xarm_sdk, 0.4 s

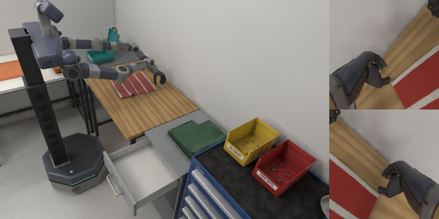R 752 -134 850, -3 -7 -100, 100 5 -3, 34, tips 15 22 124, 21 71 125, 4 71 125, -12 72 122, -28 73 109. L 773 104 856, -1 8 -100, -97 23 2, 34, tips 15 -22 124, 21 -71 125, 4 -71 125, -13 -72 122, -28 -74 109. Base. Camera -135 -1441 1857, 46 62 -63, 83 -55 8
right.set_servo_cartesian([752.0, -134.3, 850.1, -178.2, 3.8, 93.2])
right.set_gripper_position(301)
right.move_thumb(14.6, 22.3, 124.3)
right.move_index(21.0, 71.1, 125.2)
right.move_middle(4.2, 71.4, 125.2)
right.move_ring(-12.5, 71.9, 121.6)
right.move_little(-27.9, 73.4, 109.1)
left.set_servo_cartesian([772.6, 104.5, 855.6, 178.7, 4.2, -103.3])
left.set_gripper_position(300)
left.move_thumb(14.6, -22.3, 124.4)
left.move_index(20.9, -71.1, 125.1)
left.move_middle(3.9, -71.2, 125.1)
left.move_ring(-12.6, -71.9, 121.7)
left.move_little(-27.8, -73.6, 109.4)
base.move(0.0, 0.0, 0.0)

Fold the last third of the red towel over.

right.set_servo_cartesian([735.6, -135.7, 844.6, -178.0, 3.3, 92.0])
right.set_gripper_position(299)
right.move_thumb(14.8, 22.6, 124.3)
right.move_middle(4.3, 71.5, 125.2)
right.move_little(-27.8, 72.8, 109.1)
left.set_servo_cartesian([756.7, 105.1, 850.6, 178.8, 3.8, -102.8])
left.set_gripper_position(302)
left.move_thumb(14.8, -22.6, 124.4)
left.move_index(20.8, -71.0, 125.1)
left.move_middle(3.9, -71.1, 125.1)
left.move_ring(-12.6, -71.9, 121.6)
left.move_little(-27.7, -72.9, 109.4)
base.move(-0.3, 0.0, 0.0)
